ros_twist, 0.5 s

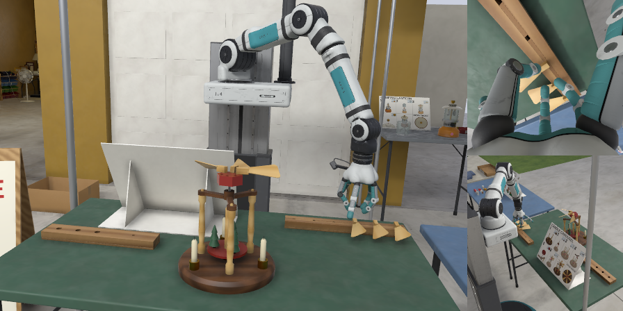R 414 451 86, -5 0 -100, 0 100 0, 34, tips 0 -25 147, 113 -37 129, 15 20 147, -15 20 147, -113 -36 129. Base. Camera 1734 235 529, -97 -14 -22, -15 99 3

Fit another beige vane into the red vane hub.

twist: {linear: {x: 0.004, y: -0.005, z: -0.074}, angular: {x: 0.00, y: 0.00, z: 0.00}}
gripper: {position: 0.034}
thumb: {thumb_x: 0.000, thumb_y: 0.000, thumb_z: 0.000}
index: {index_x: 0.000, index_y: 0.000, index_z: 0.000}
middle: {middle_x: 0.000, middle_y: 0.000, middle_z: 0.000}
ring: {ring_x: 0.000, ring_y: 0.000, ring_z: 0.000}
little: {little_x: 0.000, little_y: 0.000, little_z: 0.000}
cmd_vel: {linear: {x: 0.000, y: 0.000}, angular: {z: 0.000}}
